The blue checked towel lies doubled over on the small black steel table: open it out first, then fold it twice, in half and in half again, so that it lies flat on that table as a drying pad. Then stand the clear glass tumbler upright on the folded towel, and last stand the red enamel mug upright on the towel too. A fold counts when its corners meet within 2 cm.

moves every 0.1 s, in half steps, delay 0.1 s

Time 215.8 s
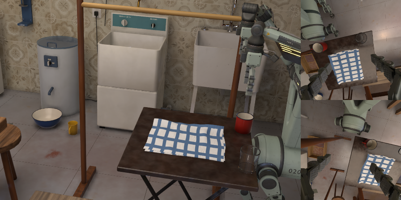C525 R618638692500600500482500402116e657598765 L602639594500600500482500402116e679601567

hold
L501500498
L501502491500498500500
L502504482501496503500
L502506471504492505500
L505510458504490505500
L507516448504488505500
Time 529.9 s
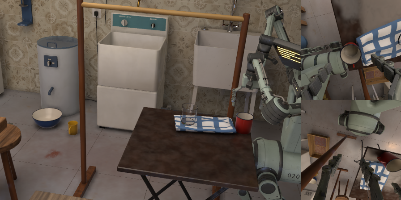C525 R640677706486599504483502402060e678600781 L624687654500600500402500518116e626651573

hold
hold
L500516493
L501536487
L500546488
L500546493
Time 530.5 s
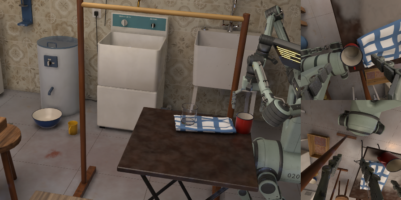C525 R640677706486599504483502402060e678600781 L624692652500600500402500518116e627655570

L499546497
L501546498
L500542500
L500536500
L500520500
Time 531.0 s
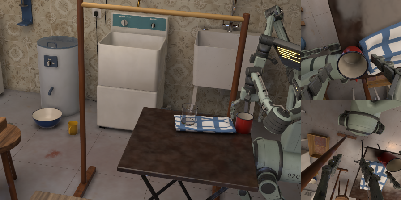C525 R640677706486599504483502402060e678600781 L624704652500600500402501518116e628661569

hold
hold
L500500500500500500460
L500500500500500500460
L500500500500500500460
hold
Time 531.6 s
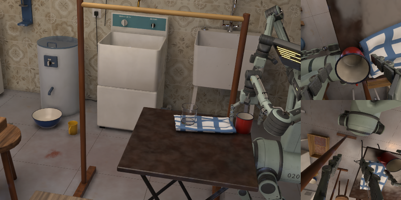C525 R640677706486599504483502402060e678600781 L624706652500600500402500518113e628661568

L500500500500500500460
L500500500500500500463
hold
hold
hold
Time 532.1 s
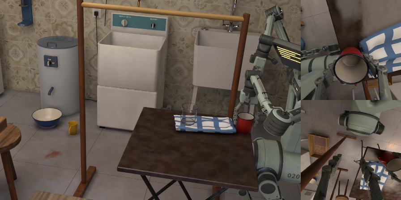C525 R640677706486599504483502402060e678600781 L624706652500600500402500518079e628661568

hold
hold
hold
L500476500
L497452501
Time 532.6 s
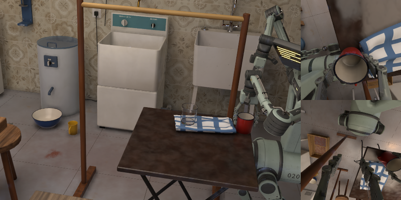C525 R640677706486599504483502402060e678600781 L624706652501600500402501518078e628661569

L478442510e490472513
L454444516e481470526
L432462526e474482531
L417482531e471490536
L409492533e474480538
